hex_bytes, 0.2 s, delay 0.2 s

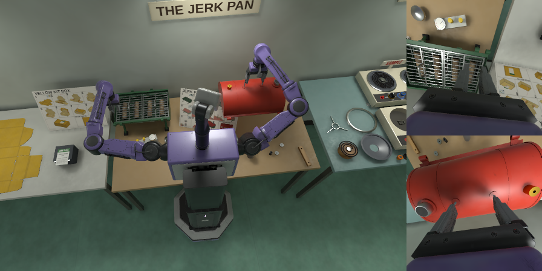R 300 1105 982, 0 100 -1, -99 0 -11, 83. L -551 1278 894, 0 100 0, -99 0 -12, 25. Base. Camera 1591, 0 88 48, 100 0 0

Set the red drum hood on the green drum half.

7FB80F809800800800000800800800800800800BAE800800800
